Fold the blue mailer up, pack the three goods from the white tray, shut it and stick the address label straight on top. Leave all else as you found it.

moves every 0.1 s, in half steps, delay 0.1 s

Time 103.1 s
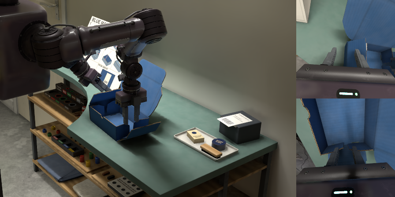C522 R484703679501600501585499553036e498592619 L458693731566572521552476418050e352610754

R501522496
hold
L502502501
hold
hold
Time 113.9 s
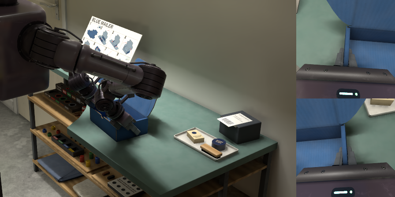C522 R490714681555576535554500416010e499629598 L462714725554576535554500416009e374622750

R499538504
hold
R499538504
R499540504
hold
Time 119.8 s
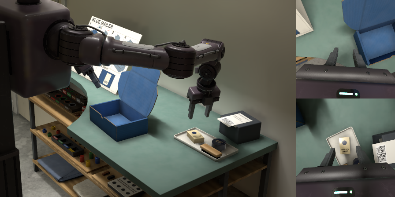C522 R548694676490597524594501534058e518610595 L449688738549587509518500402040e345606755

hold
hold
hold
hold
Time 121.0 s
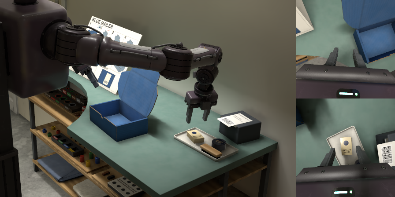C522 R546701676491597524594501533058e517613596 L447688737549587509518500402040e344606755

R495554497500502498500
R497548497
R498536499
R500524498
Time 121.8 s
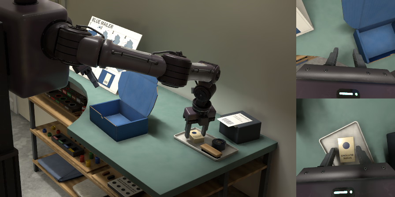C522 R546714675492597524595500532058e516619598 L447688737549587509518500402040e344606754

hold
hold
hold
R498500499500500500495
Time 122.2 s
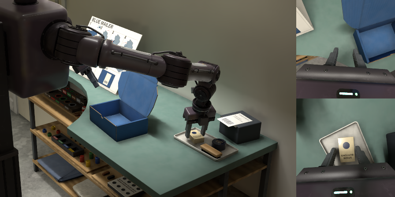C522 R546714675492597525595500532053e516619598 L447688737549587509518500402040e344606754

hold
R498498499500500500495
hold
R500498498500500500495
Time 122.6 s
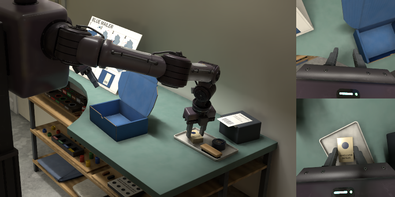C522 R546714675492597525595500532043e516619598 L447688737549587509518500402040e344606754

hold
R498498500500500500495
hold
R498498499500500500495
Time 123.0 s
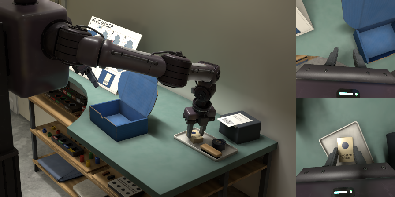C522 R546714675492597524595500532040e516619598 L447688737549587509518500402040e344606754

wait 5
R500498502
hold
hold
hold
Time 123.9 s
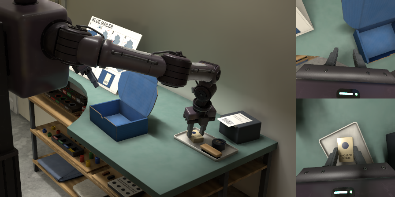C522 R546714676492597524595500532040e516619599 L447688737549587509518500402040e344606754

R498446499
R493400496
R470402484500498500500e507458468
R440430471500494500500
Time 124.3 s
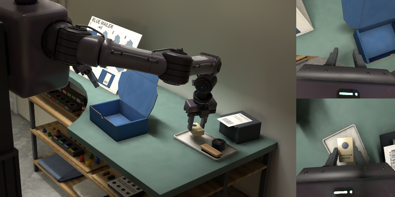C522 R545700675492597525595499532040e517612593 L447688737549587509518500402040e344606754

R411460459500492500500
R393478453500492502500
R385488448499490502500
R383488447499490502500
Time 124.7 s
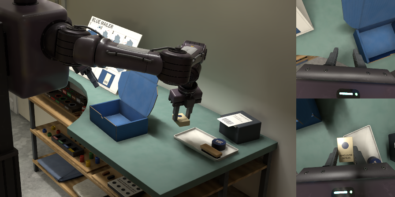C522 R525692667491597524593499537040e514611578 L447688737549587509518500402040e344606754

R384490449500490500500
R386490461500490500500e488492466
R397494499500490502500
R413498543500490502500
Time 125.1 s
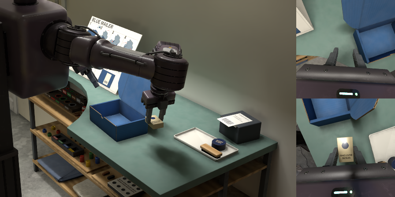C522 R500690658490597523590499544040e512610571 L447687737549587509518500402040e344606755

R420502578498490500500
R421502594498488500500
R422506596500488500500e514518630
R428514587502490500500e501514619
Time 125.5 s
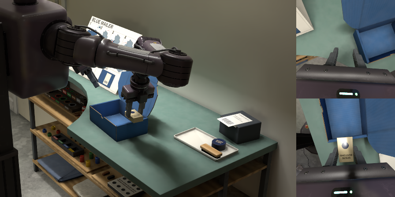C522 R483691676487597521586500552040e517614596 L447688737549587509518500402040e344606755

R449544557e492528580
R477576524
R495584505
R501574498
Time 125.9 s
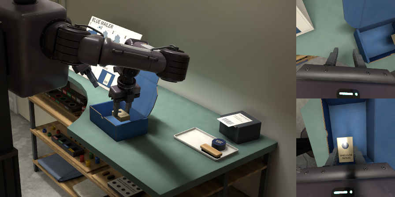C522 R474703687486597521584500554040e515622607 L447688737549587509518500402040e344606754

R503554495
R501534496500500500511
R499516496
hold
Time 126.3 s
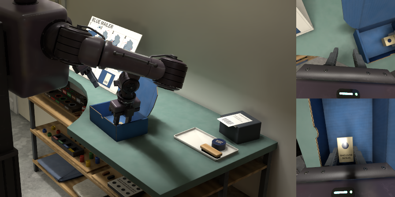C522 R475714687486597521584500554040e514626607 L447688737549587509518500402040e344606754

hold
hold
hold
hold
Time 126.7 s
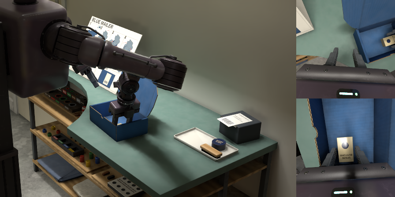C522 R474714687486597521584500554051e514626607 L447688737549587509518500402040e344606754

hold
hold
hold
R501500498
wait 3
R500444498
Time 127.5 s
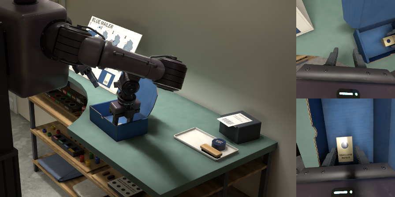C522 R475714687486597521584500554051e514626607 L447688737549587509518500402040e344606755

R501394496500500500516e514450499
R510390483500504500500
R522414464500512500500
R545446436500524500500
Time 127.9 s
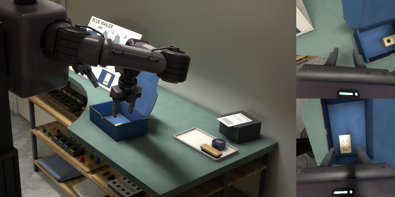C522 R477693683487597522586500550067e517616602 L447688737549587509518500402040e344606754

R568474410500536500500
R577488396500540500500
R576492394500540500500
R575492399500540500500
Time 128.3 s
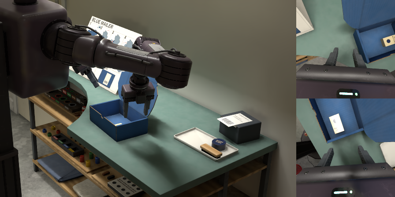C522 R495689659495597526598500520067e513611574 L447688737549587509518500402040e344606754

R577492406500540500500
R584494436500538500500
R592496471500536500500
R605498502498538500500
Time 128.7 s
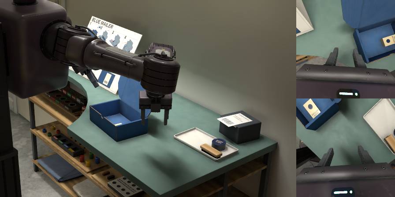C522 R511688648501596526600500495067e504607557 L447687737549587509518500402040e344606755

R618498522500540500500e523500536
R621498527500538498500
R619498528500538498500
R617498526500540500500
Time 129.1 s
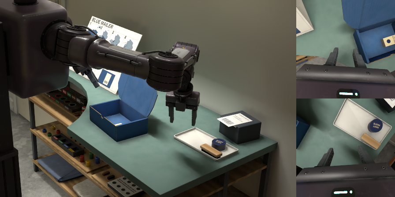C522 R538688653509597524594500466067e510608566 L447688737549587509518500402040e344606755

R617496528500540498500
R618496530500540498500
R611498528500536498500
R568498517500522498500
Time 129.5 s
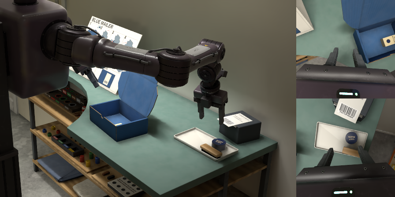C522 R564688658515597520580500440067e515610582 L447688737549587509518500402040e344606754

R520498506
hold
R495496497501500498500
hold
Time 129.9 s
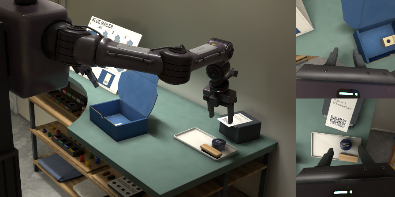C522 R567688659516597520578500437067e516610583 L447687737549587509518500402040e344606754

hold
hold
hold
R496498501
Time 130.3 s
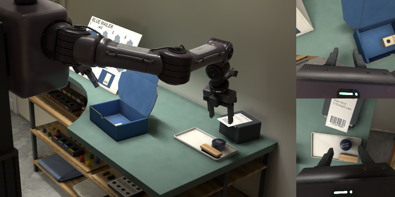C522 R567688659517597520578500437067e516610583 L447688737549587509518500402040e344606754

hold
hold
hold
R498532499
R498566499e502518516
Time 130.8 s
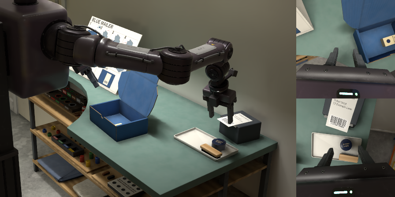C522 R567689659517596520578500437067e516611584 L447688737549587509518500402040e344606754

R498580499
R498576499
R498566499
R498552499
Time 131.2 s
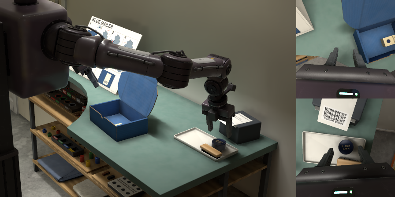C522 R567706659516597520578500437067e515617587 L447688737549587509518500402040e344606754

R498536499
R498524499
R498510499
hold
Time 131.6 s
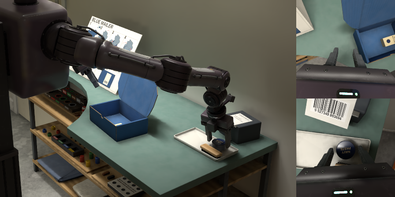C522 R567714659516597520578500437067e515619588 L447688737549587509518500402040e344606754

hold
R498496499500500500495
hold
R500498500
hold
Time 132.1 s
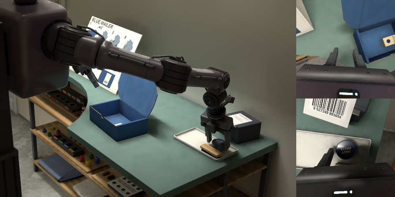C522 R566714659516597520578500437065e515619588 L447688737549587509518500402040e344606754

R498498499500500500495
hold
R498498499500500500495
hold
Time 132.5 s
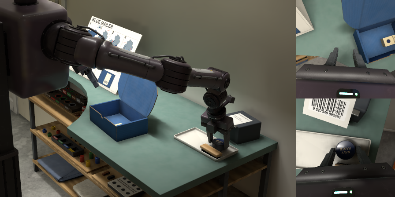C522 R567714659516597520578500437053e515619588 L447688737549587509518500402040e344606754

R498498500500500500495
hold
R498498499500500500495
hold
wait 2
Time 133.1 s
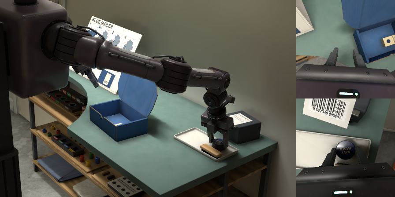C522 R567714659516597520578500437052e515619588 L447688737549587509518500402040e344606755

hold
R498448500
R496400499
R489380496e504454481
R476394493
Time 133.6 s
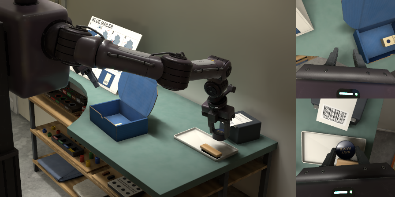C522 R566697659516597520578500437052e515613584 L447688737549587509518500402040e344606754

R444430488499498502500
R409472480495496505500
R387492475496496507500
R378498471496496509500
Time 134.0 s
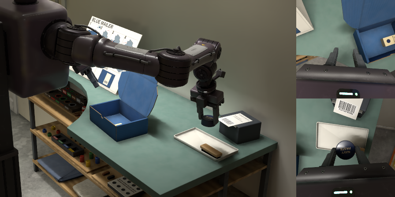C522 R549688655513597518579500439052e513610575 L447688737549587509518500402040e344606754

R376500471496496509500
R381500472496496507500
R383500474496496507500
R386500477496496507500e495496487
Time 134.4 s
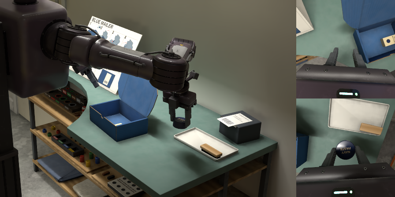C522 R523688650508598516581503441052e510609567 L447688737549587509518500402040e344606755

R385500490497496507500e501498504
R387502508499496504500e511506520
R397508536502496500500e522514559
R411508566505496495500e533508591
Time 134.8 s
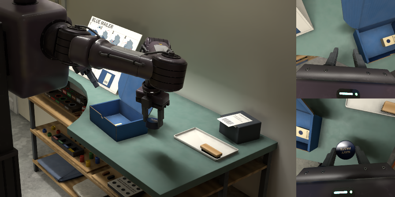C522 R499689652506599515582504443052e512610572 L447688737549587509518500402040e344606755

R419508584504496493500e537490625
R427508593504496493500e527478644
R443504599505496495500e511470643
R460500604505496495500e496476632
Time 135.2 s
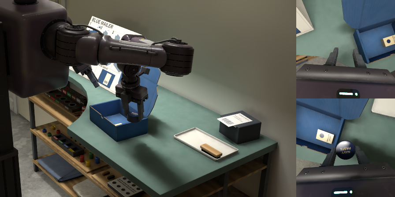C522 R484691676511598519584501446052e518606601 L447688737549587509518500402040e344606755

R469498606
R469500606503498497500
R470508603505498497500
R475518594505498495500
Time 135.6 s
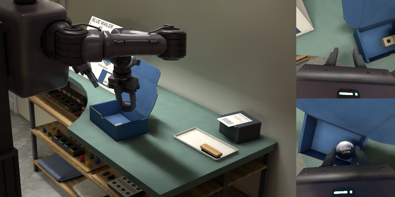C522 R479692697513597521585500447052e513607626 L447688737549587509518500402040e344606755

R485548559e472524558
R493576522e485546522
R500580500
R503570493
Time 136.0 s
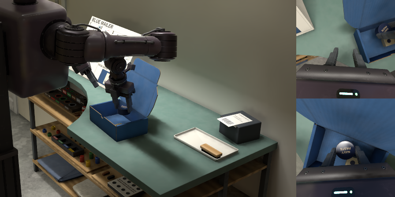C522 R476706706514597521585499448052e509615634 L447688737549587509518500402040e344606755

R503550495
R499532496500500500510
R499514496500500500509
hold
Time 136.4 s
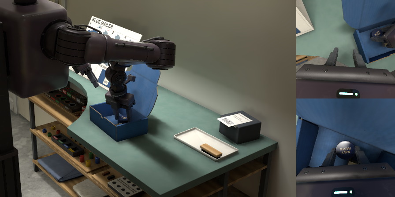C522 R477714705514597522585499448052e508619634 L447688737549587509518500402040e344606754

hold
hold
hold
R500498498
hold
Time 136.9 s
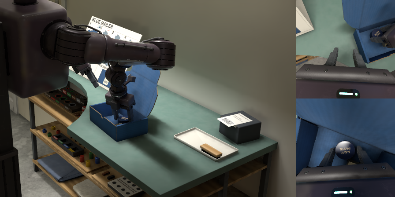C522 R477714705514597522585499448061e508619634 L447688737549587509518500402040e344606755

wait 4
R501498496
hold
R501498496
hold
hold
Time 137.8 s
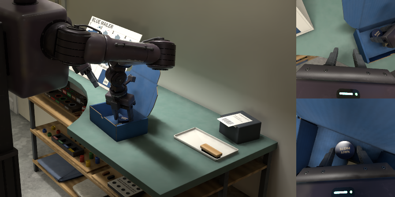C522 R477714705514597522585499448061e508619634 L447688737549587509518500402040e344606754

R500450498
R501402496500498500495e513448495
R507392484500496500500
R513410468500494500500
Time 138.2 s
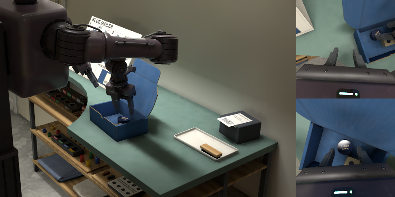C522 R478696703514597522586499449059e511611632 L447688737549587509518500402040e344606754

R529446438500486500500
R545478410500478500495
R552496396500474500500e532488372
R551498392500472500495
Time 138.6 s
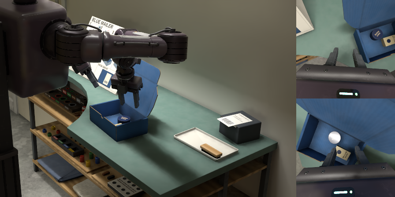C522 R487691684510596524593499465046e517606610 L447688737549587509518500402040e344606755

R548496395500472500500
R549498394498474500500
R551498394498474500500
R553498391500472500500
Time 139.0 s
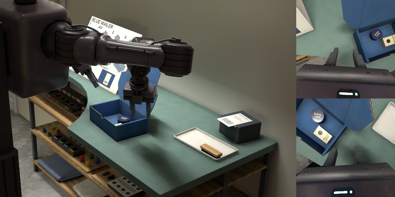C522 R497691663505597525598500482046e514605577 L447688737549587509518500402040e344606754

R559498400500470500500
R565500417500470500500
R583504452500466500500
R601508485498462500500
